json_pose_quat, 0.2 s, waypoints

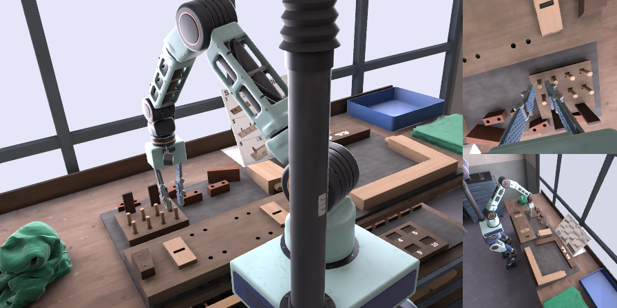R 535 72 98, -1 -1 -100, 9 100 -1, 28. Base. Camera -449 490 731, 76 -49 -43, -56 -82 -7
{"arm": {"position": [0.535, 0.072, 0.098], "rotation": [0.003, -0.045, -0.999, 0.003], "gripper": 0.028}, "base": [0.000, 0.000, 0.000]}

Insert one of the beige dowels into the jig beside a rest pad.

{"arm": {"position": [0.535, 0.072, 0.088]}}
